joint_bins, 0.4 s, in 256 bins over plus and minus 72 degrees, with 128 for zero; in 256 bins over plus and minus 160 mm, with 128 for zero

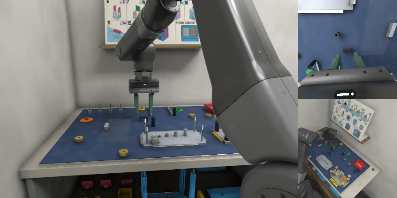R joints -45 40 73 0 67 19, 496 339 851, -1 0 -100, -42 91 0, 42. Torso joints 319. Base. Camera -165 143 1074, 94 25 -25, 26 -97 0

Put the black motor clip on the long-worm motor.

127 130 131 128 123 130 97 128 128 128 128
